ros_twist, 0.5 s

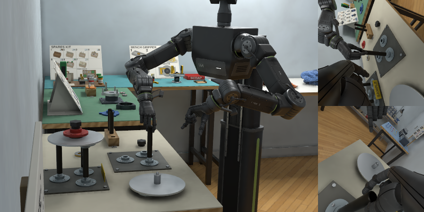R 507 59 154, 0 0 -100, 43 90 1, 3, tips 4 28 105, 23 50 105, 5 38 58, -8 35 52, -18 34 47. L 481 285 201, 57 0 -82, 0 100 0, 61, tips 13 11 103, 13 -89 104, 5 -37 63, -8 -34 56, -18 -33 50. Base. Camera 1575 1510 649, -59 -78 -21, -80 60 2

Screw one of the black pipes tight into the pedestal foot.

right_twist: {linear: {x: 0.001, y: 0.001, z: -0.001}, angular: {x: 0.00, y: 0.00, z: 0.00}}
right_gripper: {position: 0.000}
right_thumb: {thumb_x: 0.009, thumb_y: 0.001, thumb_z: -0.003}
right_index: {index_x: -0.012, index_y: 0.003, index_z: 0.000}
right_middle: {middle_x: 0.000, middle_y: 0.000, middle_z: 0.000}
right_ring: {ring_x: 0.000, ring_y: 0.000, ring_z: 0.000}
right_little: {little_x: 0.000, little_y: 0.000, little_z: 0.000}
left_twist: {linear: {x: 0.000, y: 0.000, z: 0.000}, angular: {x: 0.00, y: 0.00, z: 0.00}}
left_gripper: {position: 0.061}
left_thumb: {thumb_x: 0.000, thumb_y: 0.000, thumb_z: 0.000}
left_index: {index_x: 0.000, index_y: 0.000, index_z: 0.000}
left_middle: {middle_x: 0.000, middle_y: 0.000, middle_z: 0.000}
left_ring: {ring_x: 0.000, ring_y: 0.000, ring_z: 0.000}
left_little: {little_x: 0.000, little_y: 0.000, little_z: 0.000}
cmd_vel: {linear: {x: 0.000, y: 0.000}, angular: {z: 0.000}}
